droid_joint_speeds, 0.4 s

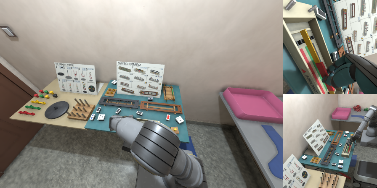R joints -89 27 -26 117 -35 50 80, 293 258 51, -11 -44 -89, 99 1 -12, 1, tips 13 32 104, 18 46 106, 3 47 105. Torso joints 518. Base. Head 8 48. Camera 17 171 688, 66 9 -74, 14 -99 0

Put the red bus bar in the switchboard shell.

[0.01, 0.00, 0.00, 0.00, 0.00, -0.01, 0.00, 1.00, 0.000, 0.000, 0.000, 0.000, 0.000, 0.000, 0.000, 0.000, 0.000, 0.000, 0.000, 0.000, 0.000, 0.00, 0.00]
